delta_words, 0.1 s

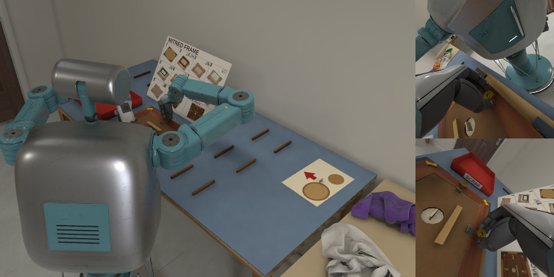R -166 924 1442, 0 100 0, -48 0 88, 18, tips 15 30 124, 24 63 125, 6 63 125. L -312 923 1306, 1 100 -1, -48 2 87, 18, tips 16 -29 124, 24 -62 125, 7 -63 125. Base. Camera 973, 0 58 81, 100 0 0

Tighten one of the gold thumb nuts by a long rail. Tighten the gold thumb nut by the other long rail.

R up 2 away 1 cw 11 close 14t500501500i500499500m500499500 L right 1 up 1 tipaway 1 cw 11 tipleft 1 close 14t500499500i500501500m500501500 B500500500
